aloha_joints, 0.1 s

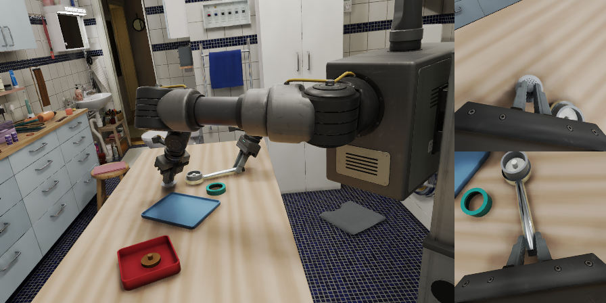R joints 72 10 -73 76 -65 -17 -103, 611 40 18, 22 48 -85, 91 -41 0, 21. L joints 94 31 -112 80 -50 -18 -41, 719 275 34, 53 1 -85, 2 -100 0, 15. Torso joints 717. Base. Camera -274 780 506, 74 -58 -34, -65 -76 -10
[1.641, 0.533, -1.958, 1.390, -0.876, -0.316, -0.720, 0.13, 1.249, 0.180, -1.268, 1.329, -1.140, -0.299, -1.790, 0.19, 0.717, 0.000, 0.000, 0.000]

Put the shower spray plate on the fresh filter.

[1.692, 0.540, -1.931, 1.420, -0.937, -0.284, -0.695, 0.10, 1.249, 0.180, -1.268, 1.329, -1.141, -0.300, -1.789, 0.14, 0.717, 0.000, 0.000, 0.000]
